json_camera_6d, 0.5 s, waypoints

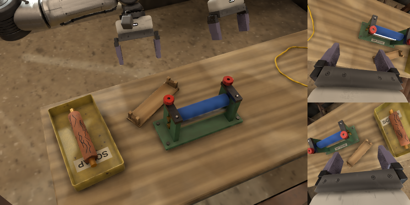R -40 -128 747, 16 95 28, -98 18 -6, 94. L 235 -218 819, 25 92 31, -89 34 -31, 94. Base. Camera 738, 0 -62 -78
{"right": {"position": [-0.040, -0.128, 0.747], "rotation": [0.108, 0.268, -0.957, -0.981, 0.184, -0.059], "gripper": 0.094}, "left": {"position": [0.235, -0.218, 0.819], "rotation": [0.392, 0.194, -0.899, -0.886, 0.343, -0.312], "gripper": 0.094}, "base": [0.000, 0.000, 0.000]}

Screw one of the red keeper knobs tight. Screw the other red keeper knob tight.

{"right": {"position": [-0.071, -0.150, 0.751], "rotation": [0.265, 0.078, -0.961, -0.927, 0.294, -0.232], "gripper": 0.094}, "left": {"position": [0.242, -0.251, 0.832], "rotation": [0.277, 0.071, -0.958, -0.923, 0.296, -0.245], "gripper": 0.094}, "base": [0.000, 0.000, 0.000]}
